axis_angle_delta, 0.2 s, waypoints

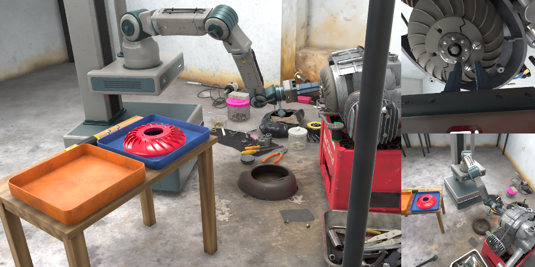R 752 27 408, 98 13 17, 4 69 -72, 21. Base. Camera 746 -1589 952, -25 87 -42, 97 25 -6

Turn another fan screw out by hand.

rotation: -0.98 -0.12 -0.18 47.6; gripper: 0.9
base: 0.0 0.0 0.0
